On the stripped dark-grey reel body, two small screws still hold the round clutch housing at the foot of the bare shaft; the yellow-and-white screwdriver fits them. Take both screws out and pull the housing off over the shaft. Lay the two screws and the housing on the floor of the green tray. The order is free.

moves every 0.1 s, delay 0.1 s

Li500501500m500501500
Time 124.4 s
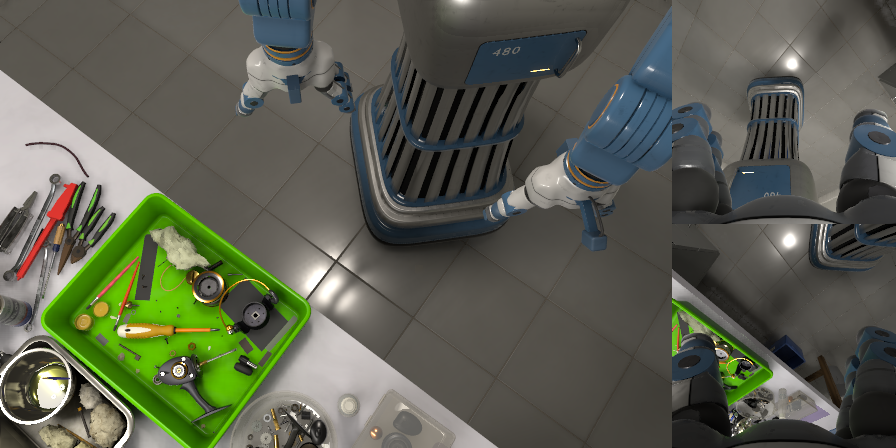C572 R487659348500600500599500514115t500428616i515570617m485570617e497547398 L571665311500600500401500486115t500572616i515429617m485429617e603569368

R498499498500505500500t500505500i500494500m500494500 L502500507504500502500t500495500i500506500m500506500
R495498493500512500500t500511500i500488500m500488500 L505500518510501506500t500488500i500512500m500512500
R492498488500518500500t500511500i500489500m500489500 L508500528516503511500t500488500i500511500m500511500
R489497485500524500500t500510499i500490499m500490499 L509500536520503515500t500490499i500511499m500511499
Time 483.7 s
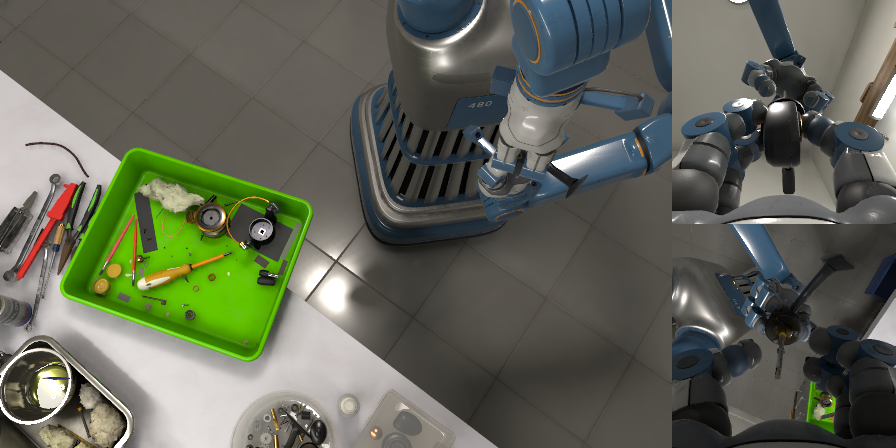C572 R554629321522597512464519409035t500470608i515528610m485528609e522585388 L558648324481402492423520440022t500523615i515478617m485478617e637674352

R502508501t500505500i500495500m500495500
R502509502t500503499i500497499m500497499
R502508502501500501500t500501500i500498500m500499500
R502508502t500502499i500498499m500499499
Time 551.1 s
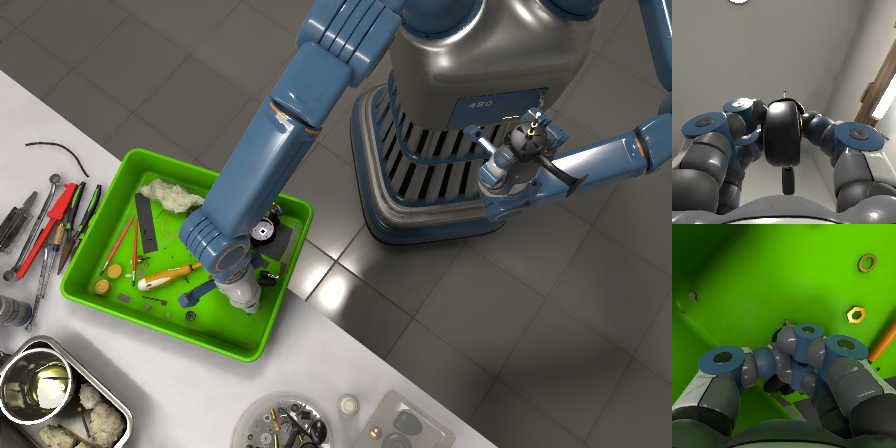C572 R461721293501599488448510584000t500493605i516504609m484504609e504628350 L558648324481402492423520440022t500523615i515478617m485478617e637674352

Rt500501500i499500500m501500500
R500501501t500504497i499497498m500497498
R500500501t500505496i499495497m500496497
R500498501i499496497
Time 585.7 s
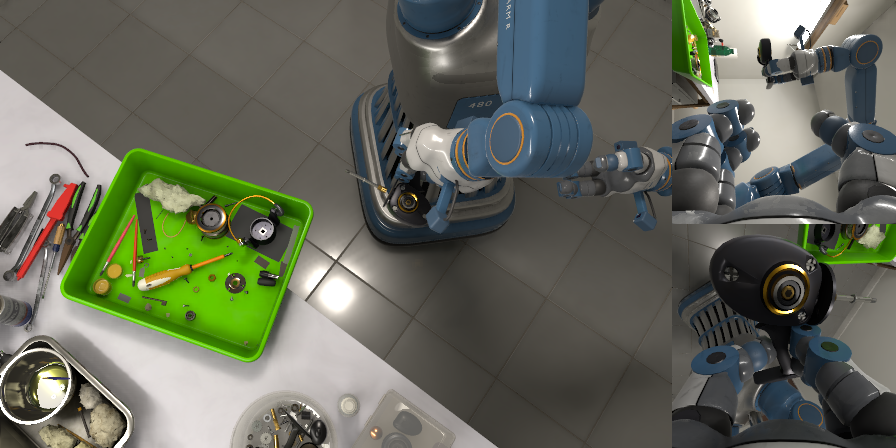C572 R526659321466589529416457534008t500483614i515510620m485517616e546589380 L592673327407466486536407489046t500535616i515466617m485466617e679638377

R472509485493525499500 L536505512500501500500
R472510484492525499500 L531504510
R471511484492525499500 L524503508
R470512484492525500500 L518502506
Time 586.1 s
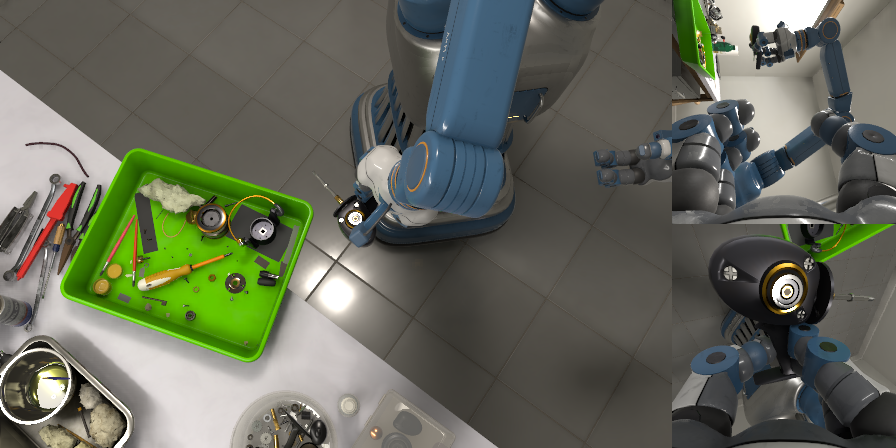C572 R514663314479593529435465567008t500483614i515510620m485517616e542594371 L609676332407466487535407489046t500535616i515466617m485466617e685637385

R470515483492525501500 L512501504
R469516483493525501500 L508501503
R468517483493525500500
R467519483492525500500
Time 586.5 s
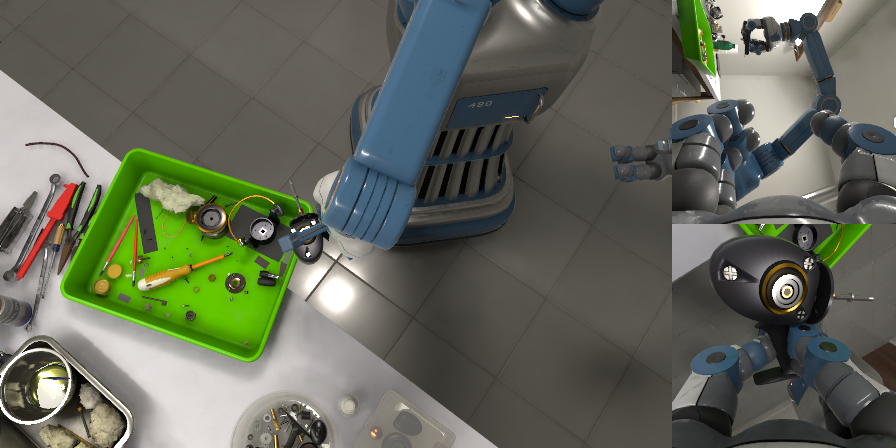C572 R500670306490596525467473590008t500483614i515510620m485517616e536601362 L615676334407466487535407489046t500535616i515466617m485466617e687636387

R467521482492525501500 L500500500
R466523481493524501500
R466524481493523501500
R466525482494523501500t500512493i501479487
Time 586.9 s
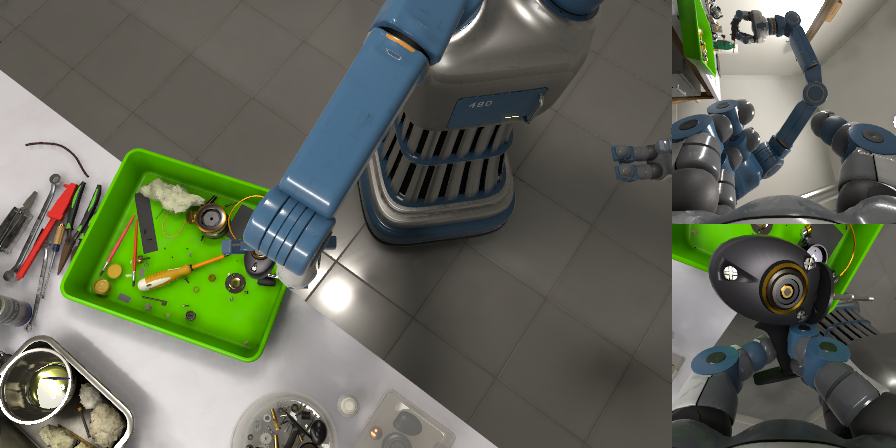C572 R485679298498599517504483599008t500483614i515510620m485517616e526612354 L615677334407466487535407489046t500535616i515466617m485466617e687636387

R467526482494522500500
R468526482494521500500
R472524484495518500500
R477522487497514500500
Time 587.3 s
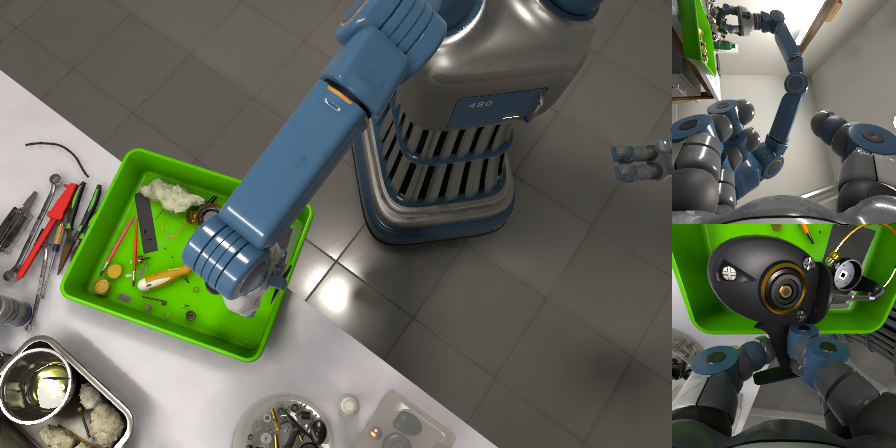C572 R471691290502600508537492592008t500482614i515509620m485517616e514626348 L615677334407466487535407489046t500535616i515466617m485466617e687636387

R482520490498509500500
R487518493498505500500
R492515496
R495512497
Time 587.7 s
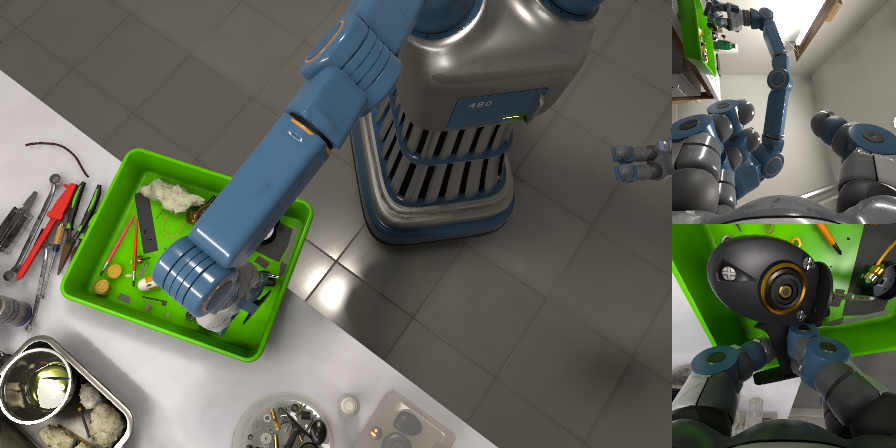C572 R462701285503600505551494586008t500482614i515509620m485517616e505640346 L615677334407466487535407489046t500535616i515466617m485466617e687636387

R497508498
R498504499
R499500500
hold
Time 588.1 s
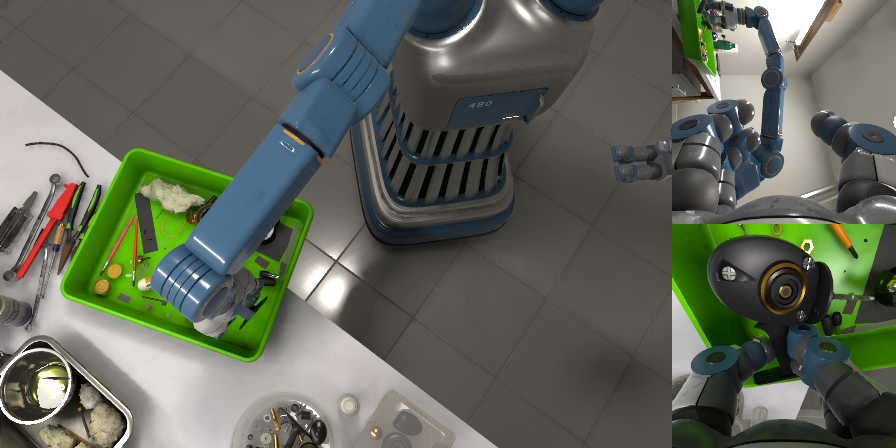C572 R461705284503600504551495586008t500482614i515509620m485517616e502644346 L615677334407466487535407489046t500535616i515466617m485466617e687637387

hold
hold
R500501500i501478486m497492496
R500503500
R500504501
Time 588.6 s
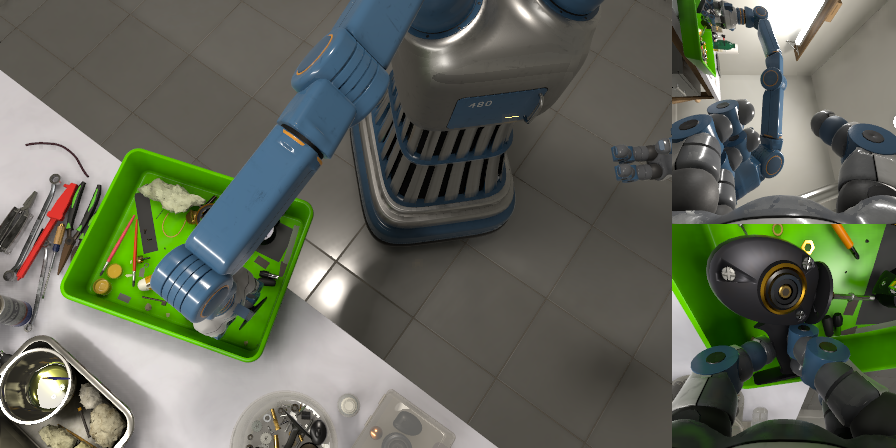C572 R460705284503600504551495586008t500482614i515509620m485517616e502645346 L615677334407466487535407489046t500535616i515466617m485466617e687637387

R500504501
R500504500
R500505500
R500505500
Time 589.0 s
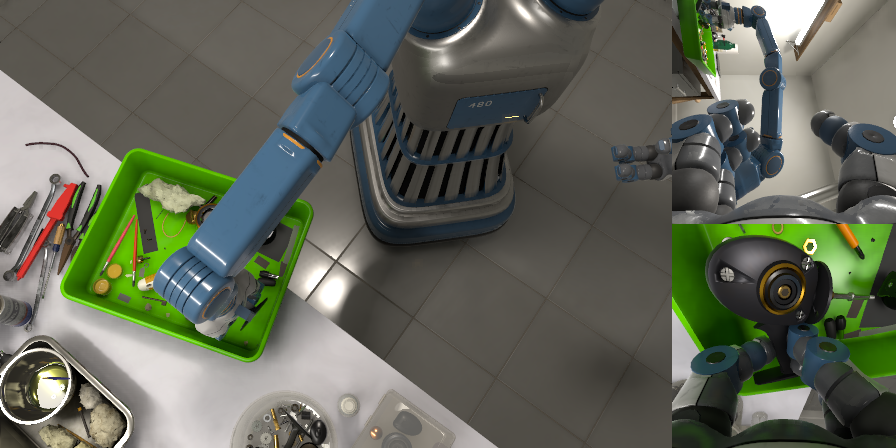C572 R460708284503600504551495586008t500482614i515509620m485517616e502646346 L615677334407466487535407489046t500535616i515466617m485466617e687637387

R500505500
R499504501
R500504501
R500505500
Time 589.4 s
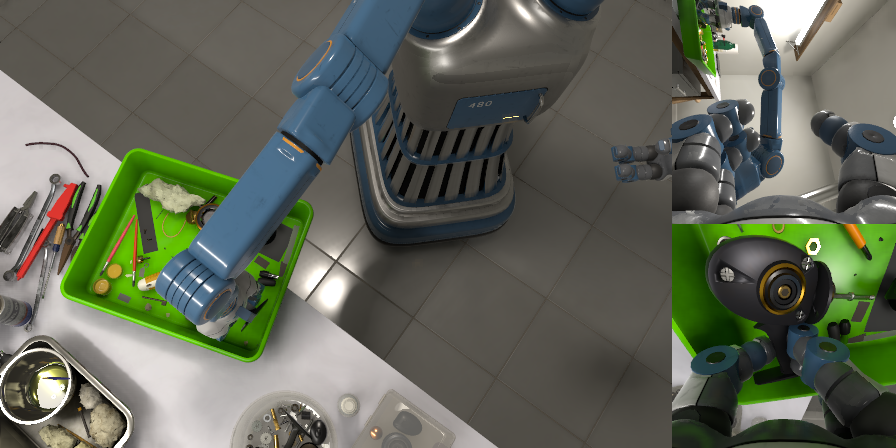C572 R460710284503600504551495586008t500482614i515509620m485517616e502647345 L615677334407466487535407489046t500535616i515466617m485466617e687637387

R500505500
R500505501
R501504500
R500504500
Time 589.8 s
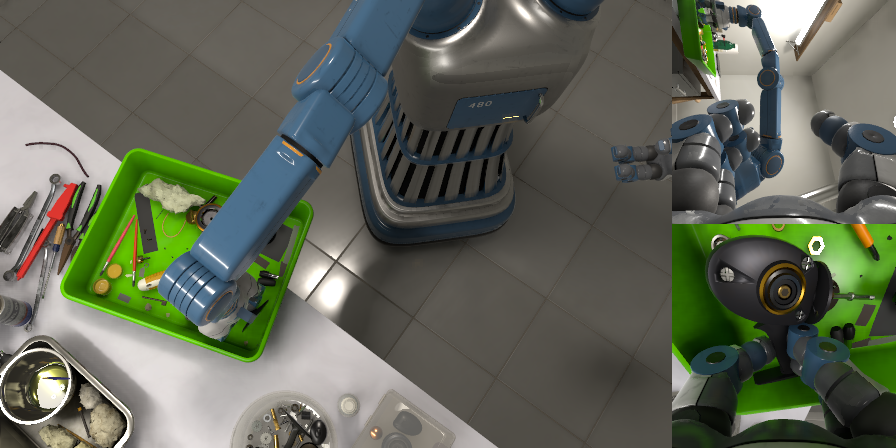C572 R460713284503600504551495586008t500482614i515509620m485517616e502648345 L615677334407466487535407489046t500535616i515466617m485466617e687637387

R499505500
R500504500
R501503500
R501503501t500512494i500478485
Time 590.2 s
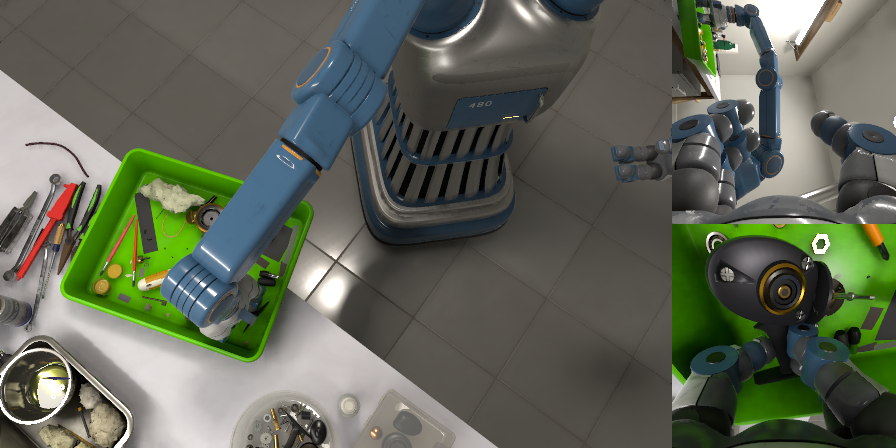C572 R460715284503600504551495586008t500482614i515509620m485517616e502650345 L615677334407466487535407489046t500535616i515466617m485466617e687637387

R500503501
R500502500
R500502500
R500502501
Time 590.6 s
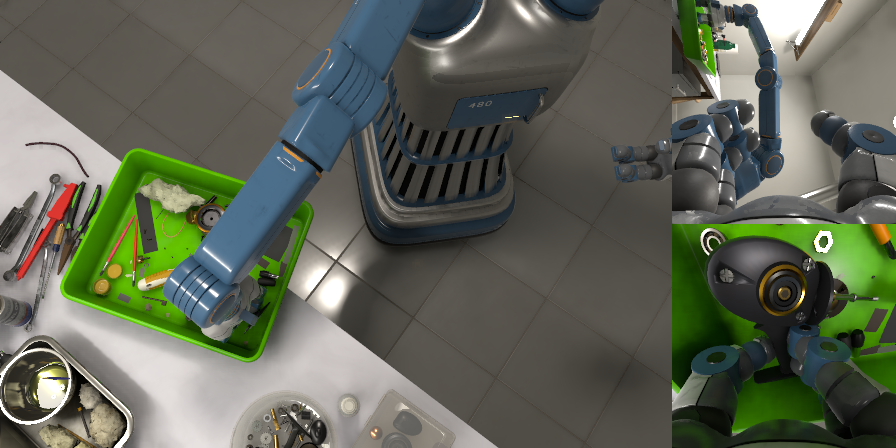C572 R460717284503600504551495586008t500482615i515509620m485517616e502650345 L615677334407466487535407489046t500535616i515466617m485466617e687637387

R500502501
R500501500
hold
hold
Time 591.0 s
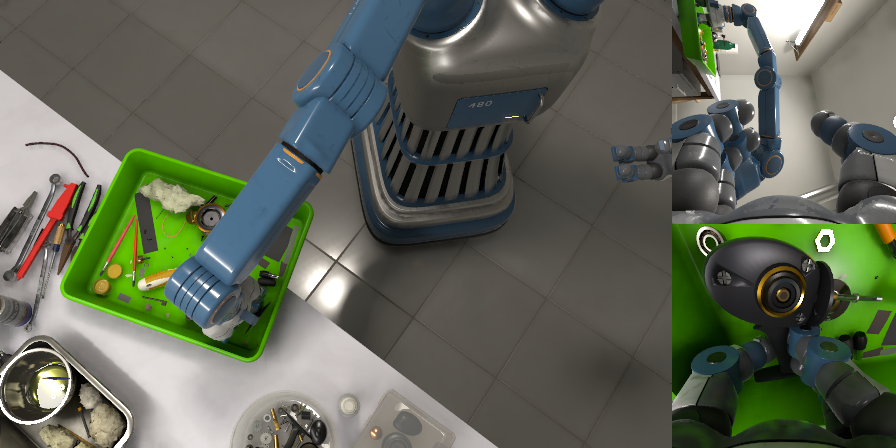C572 R460718284503600504551495586009t500482615i515509620m485517616e502651345 L615677334407466487535407489046t500535616i515466617m485466617e687637387

hold
R499500500
R499501500
hold
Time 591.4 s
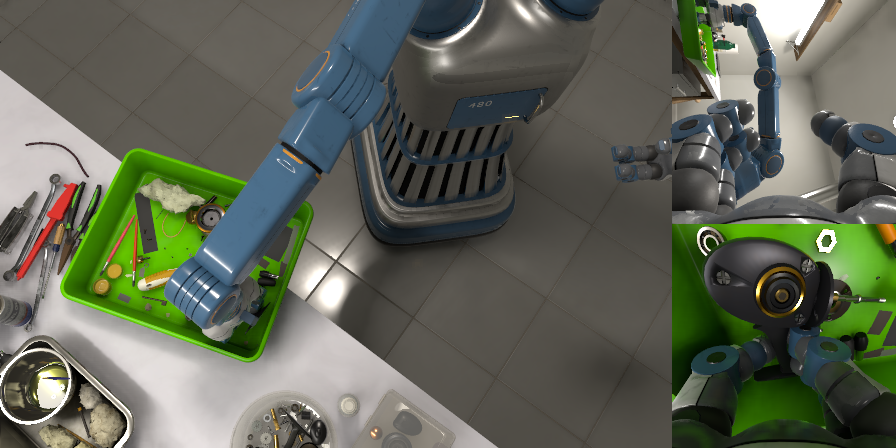C572 R460718284503600504551495586009t500482615i515509620m485517616e501651345 L615677334407466487535407489046t500535616i515466617m485466617e687637387

R500501500t500510495i500483490m498494497
R500501500t500503498i500494497m499498499
Rt500500499i500501500m500501500
Rt500500499i500503497m500502500
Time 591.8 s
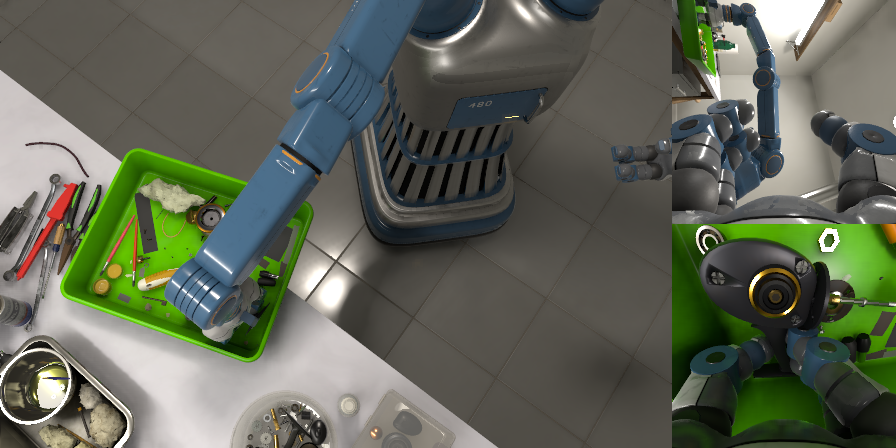C572 R460719284503600504551495586010t500480616i515508620m486516616e501652345 L615677334407466487535407489046t500535616i515466617m485466617e687637387

Rt500500499i500500496m500503500
Rt500499499i500503497m499503500
Rt500498499i500506498m499503500
Ri500506499m499503500
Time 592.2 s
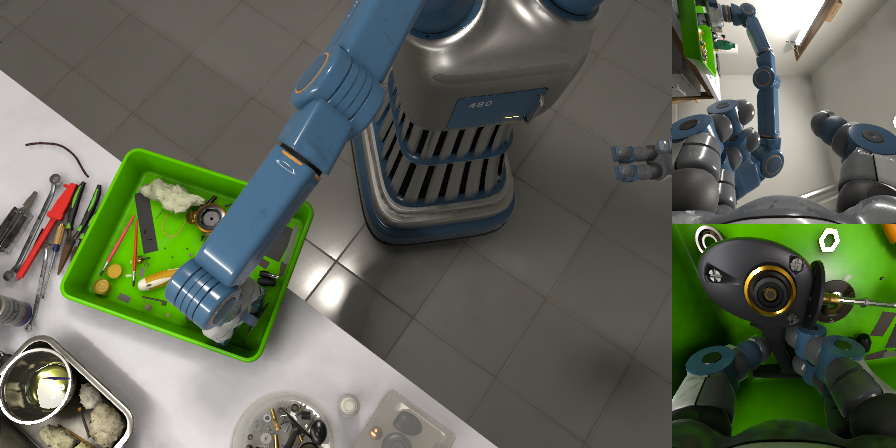C572 R460719284503600504551495586015t500478615i515511617m486519616e501652345 L615677334407466487535407489046t500535616i515466617m485466617e687637387

Ri500504500
Rt500500501i500505501m500500501
Rt500501501i500506501
hold
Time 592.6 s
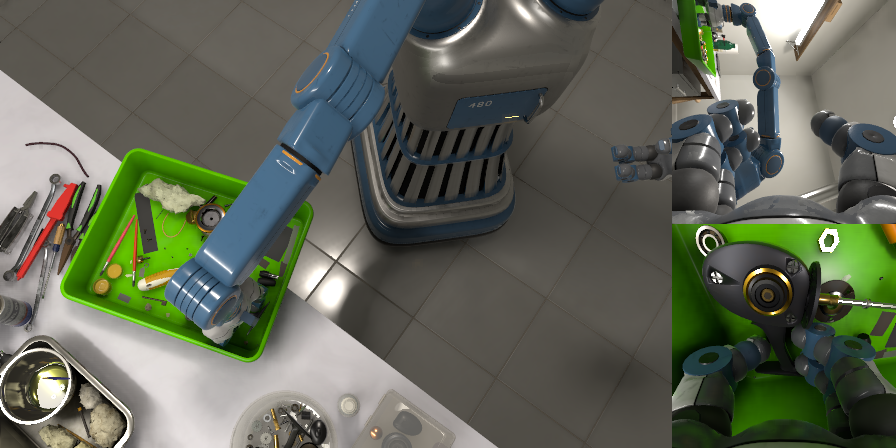C572 R460719284503600504551495586019t500477615i515516617m485521617e501652345 L615677334407466487535407489046t500535616i515466617m485466617e687637387

Ri500504500
hold
R500496500
R500490500
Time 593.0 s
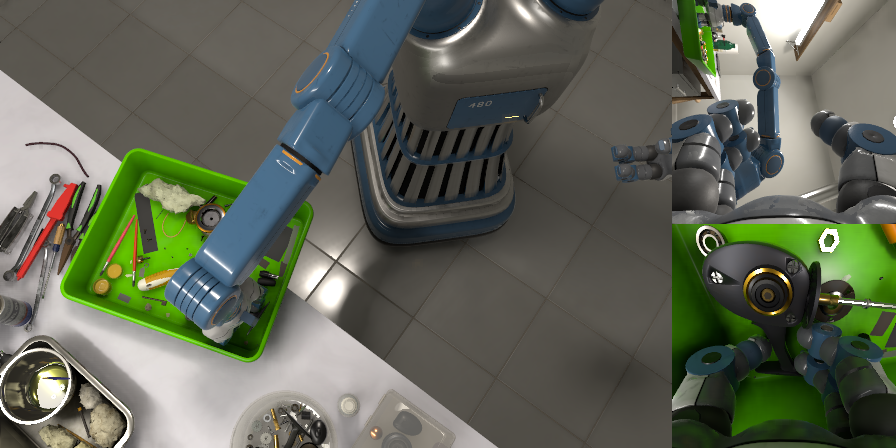C572 R460719284503600504551495586020t500478616i515520617m485521617e501652345 L615677334407466487535407489046t500535616i515466617m485466617e687637387

R500483501
R499477502e503490500
R498471506m500501500
R498467513500499500500
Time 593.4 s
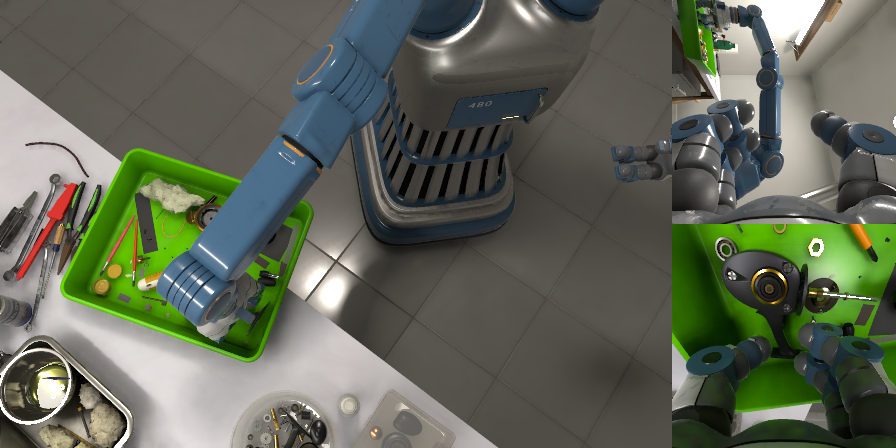C572 R460710284503600504551495586020t500478616i515521617m485520617e502649345 L615677334407466487535407489046t500535616i515466617m485466617e687637387

R496471527500497500500 L500499501
R494479538499496500500t500498500i500502500m500502500
R492486545499495501500
R492490548499495501500t500498500
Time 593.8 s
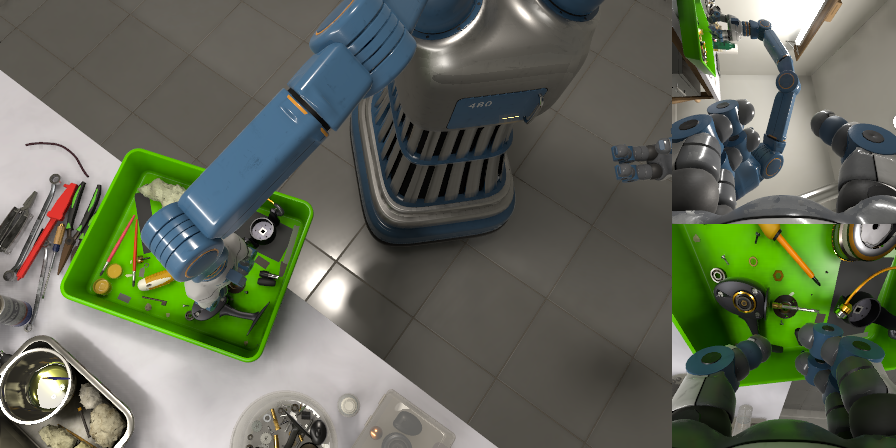C572 R458699297503600503547496588022t500477616i515521617m485522617e508630348 L615677334407466487536407489046t500535616i515466617m485466617e687637388

R492494549500495501500
R492498549500495500500
R492501549499495500500
R492504548499495501500e498478518
